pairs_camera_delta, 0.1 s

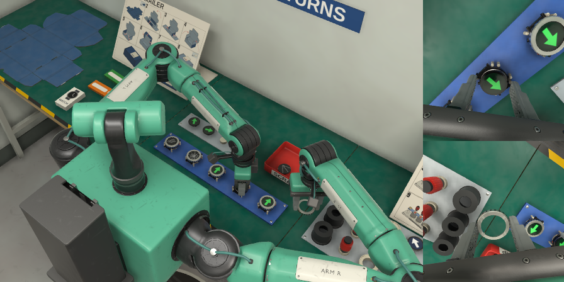R 265 179 1301, 1 67 74, -100 1 1, 49. L 95 135 1467, 2 66 75, 6 -75 66, 53. Base. Camera 1226, -2 -67 -74

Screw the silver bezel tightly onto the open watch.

R: position x=-27 y=-16 z=+15 rotation rx=+0.3 ry=-3.5 rz=-4.4 grip=-10 | L: position x=-6 y=-13 z=-6 rotation rx=+0.0 ry=-1.2 rz=-1.2 | base forward=+0 left=+0 turn_left=+0.0
